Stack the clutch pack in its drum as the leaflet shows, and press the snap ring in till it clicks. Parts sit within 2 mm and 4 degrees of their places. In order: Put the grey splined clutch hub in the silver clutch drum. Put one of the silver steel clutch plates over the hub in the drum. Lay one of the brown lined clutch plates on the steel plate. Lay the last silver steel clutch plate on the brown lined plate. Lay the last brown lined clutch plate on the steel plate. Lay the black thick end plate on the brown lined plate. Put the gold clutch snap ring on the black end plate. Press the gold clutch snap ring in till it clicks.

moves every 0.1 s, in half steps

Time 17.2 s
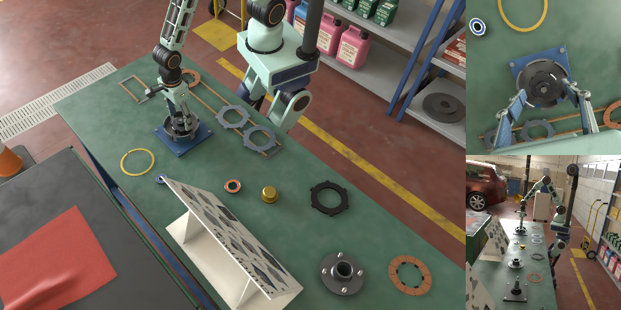C553 R444747475499600500434500576087e485611514

R500470500
R500484500
R500494500
hold
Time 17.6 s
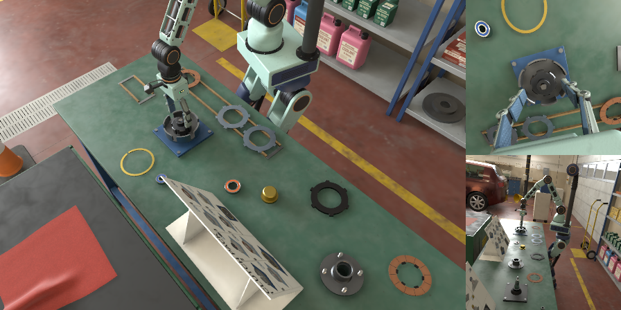C553 R444744475500600500435500576087e487609516

hold
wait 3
R512504498500496500540
R530506495500492500540
R560504491500486500540
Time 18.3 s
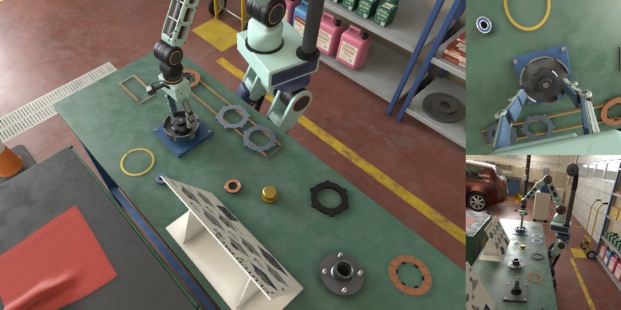C553 R447744474500600500432500574094e488608515

R584502487500480500540
R597500484500474500532
R601500484500470498500
R607500484500466498500
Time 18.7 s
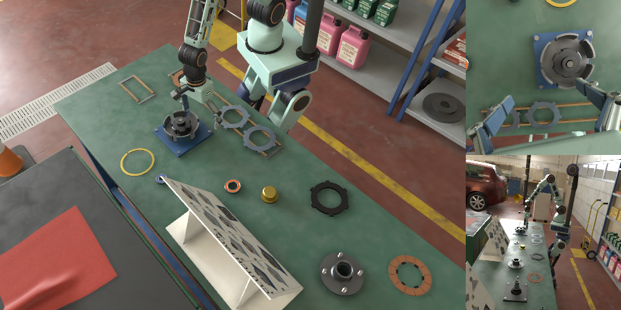C553 R467745471500600500420500560138e496605515

R605500484500466500500
R605500484500464500500
R605500484500464498500
R605500482500464498500
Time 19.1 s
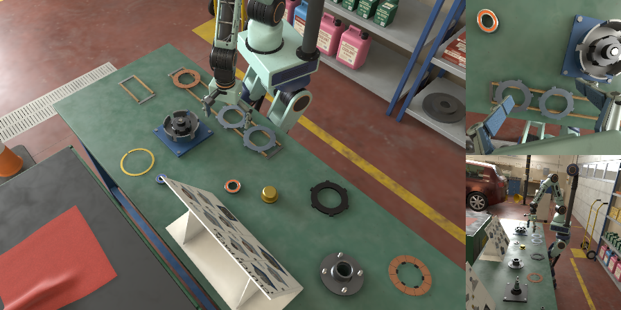C553 R491745467499600500407499536138e505602515

R603504482500466498500
R595514484502470498500
R584524487502474498500
R562538489500478498500
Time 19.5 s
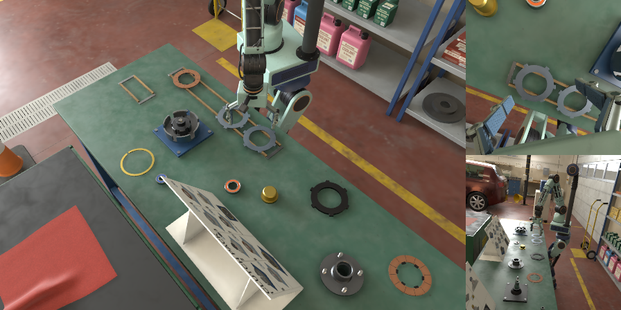C553 R512748463499600501401499513138e511603509

R538546494498484498500
R518546497498490498500
R506538500500494498500
R500524500
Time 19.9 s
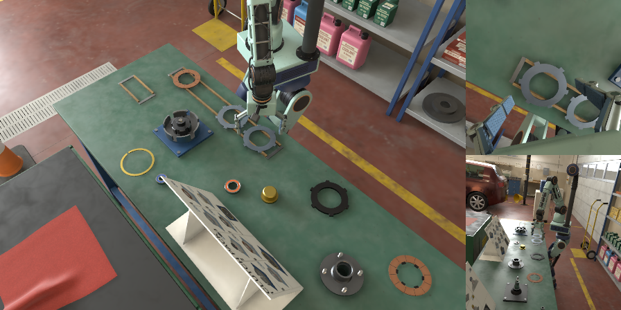C553 R517757463500600500400500504138e512608500

R498510498
R500502500
hold
R500500500
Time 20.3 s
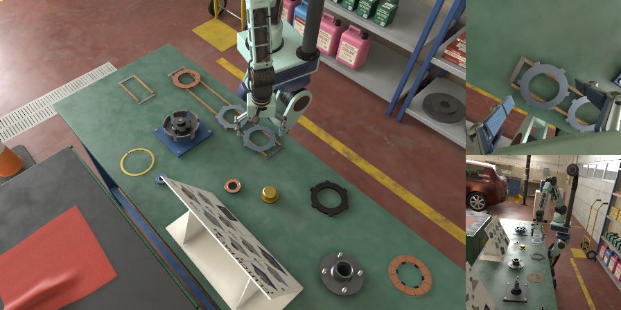C553 R517759462500600500400500504138e511609499

hold
hold
R500510504
R500522508
R500528506
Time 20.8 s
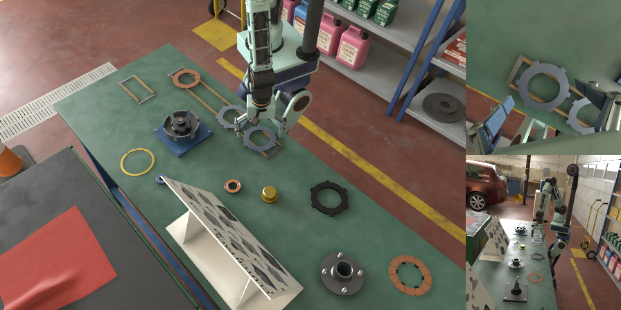C553 R517762463500600500400500504138e512610497

R500526502
R500518502
hold
R500502500
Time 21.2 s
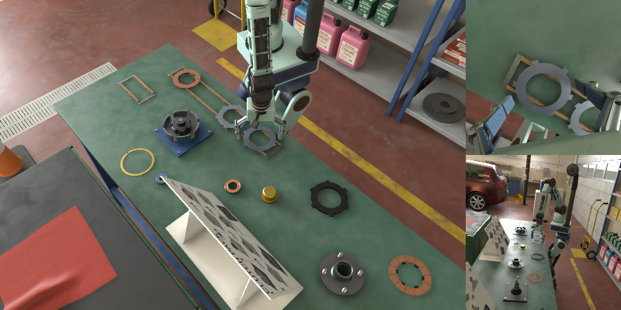C553 R517765464500600500400500504138e512613493

hold
R500500500500498502500
hold
R500500500500500500500
